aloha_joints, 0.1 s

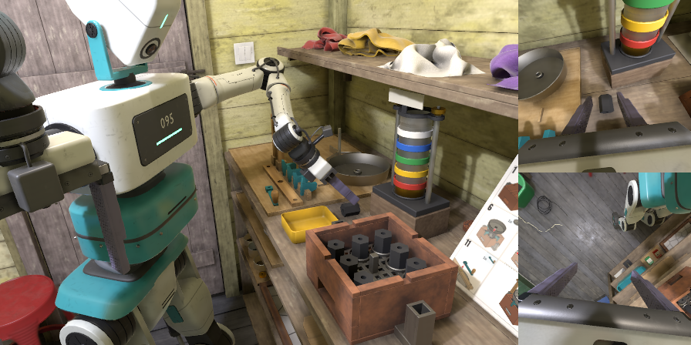R joints 43 112 -9 125 -55 108 -129, 240 -400 1137, 0 0 -100, 34 94 0, 128. L joints 101 60 -125 129 36 -79 -67, 478 340 907, 57 34 -75, 51 -86 1, 58. Torso joints 376. Base. Camera 557 -632 1403, -30 87 -40, 95 30 -7
[1.768, 1.055, -2.188, 2.254, 0.627, -1.383, -1.163, 0.46, 0.746, 1.946, -0.164, 2.186, -0.963, 1.876, -2.256, 1.00, 0.376, 0.000, 0.000, 0.000]

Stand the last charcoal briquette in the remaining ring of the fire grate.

[1.748, 1.042, -2.193, 2.246, 0.605, -1.386, -1.147, 0.46, 0.744, 1.946, -0.162, 2.186, -0.964, 1.876, -2.256, 1.00, 0.376, 0.000, 0.000, 0.000]
